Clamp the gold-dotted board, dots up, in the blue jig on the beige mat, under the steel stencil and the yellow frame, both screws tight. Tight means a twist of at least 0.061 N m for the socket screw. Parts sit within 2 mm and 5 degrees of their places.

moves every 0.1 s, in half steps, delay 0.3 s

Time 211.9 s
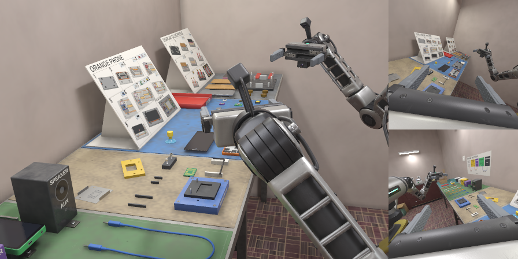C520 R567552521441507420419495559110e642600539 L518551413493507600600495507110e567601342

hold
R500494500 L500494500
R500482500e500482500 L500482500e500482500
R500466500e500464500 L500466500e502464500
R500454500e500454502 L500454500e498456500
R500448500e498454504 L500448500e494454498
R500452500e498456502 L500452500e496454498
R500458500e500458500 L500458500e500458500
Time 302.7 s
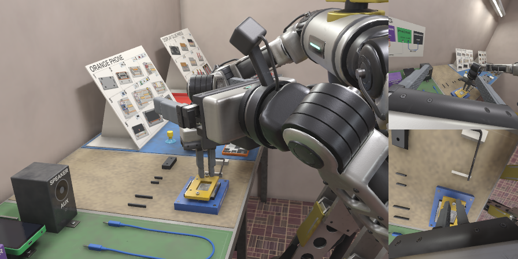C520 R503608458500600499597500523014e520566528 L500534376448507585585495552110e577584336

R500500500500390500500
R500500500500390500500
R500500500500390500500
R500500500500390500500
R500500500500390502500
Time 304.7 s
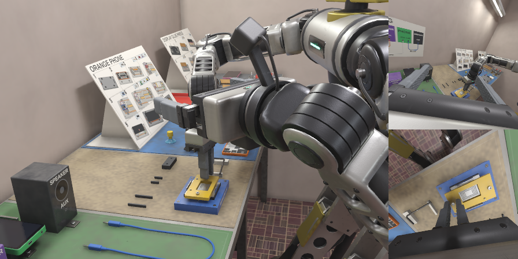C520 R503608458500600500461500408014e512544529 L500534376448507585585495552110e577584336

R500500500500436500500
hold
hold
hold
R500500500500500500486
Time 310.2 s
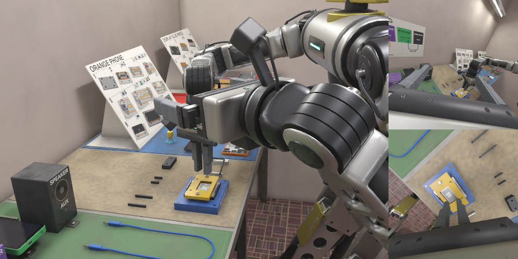C520 R501601451500600500416500555017e510550522 L500534376448507585585495552110e577584335

R492500478500392500500
R492502478500392500500
R494504476500392500500
R494506476500390500500
R494508478500390500500
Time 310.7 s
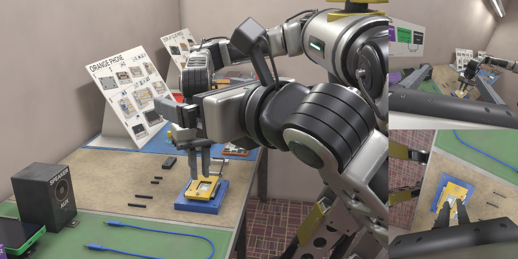C520 R499602444500600500410500457017e507546516 L500534376448507585585495552110e577584335

R494512482500392500500
R496516488500394500500
R498518494500398500500
R500518498500416502500
R500516500498444502500
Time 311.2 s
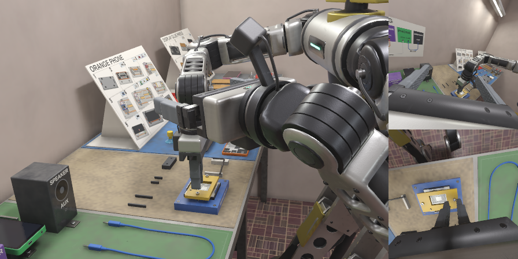C520 R497604438500600500491500400017e506543510 L500534376448507585585495552110e577584335

R500512500500468500500
hold
R500500500500498500500
hold
hold
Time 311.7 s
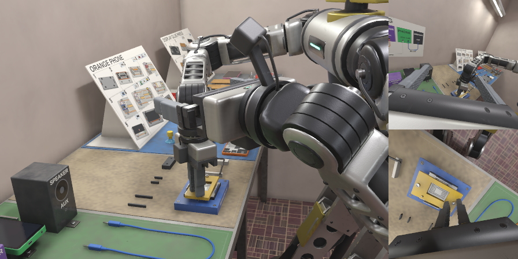C520 R497608438500600500546500411017e505543509 L500534376448507585585495552110e576584335

R500500500500500500483
hold
hold
hold
R498500502500526500500
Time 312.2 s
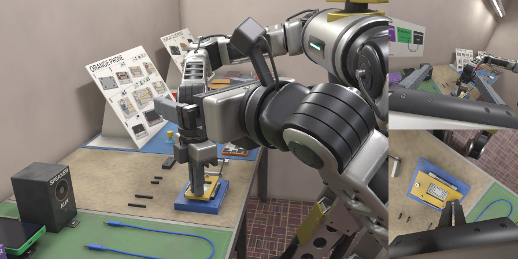C520 R497608438500600500547500412007e505543509 L500534376448507585585495552110e577584335

R498500502500570500500
R498500502500600500500
R500500500500608500500
R500500500500610500500
R500500500500610498500
R500500500498610498500
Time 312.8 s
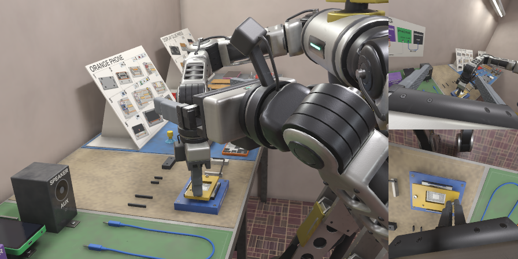C520 R497608438500600500514500401007e506545509 L500534376448507585585495552110e577584335

R498500500500610500500
R498500500500610500500
R498500500500610500500
R498500500500610500500
R498500500500610500500
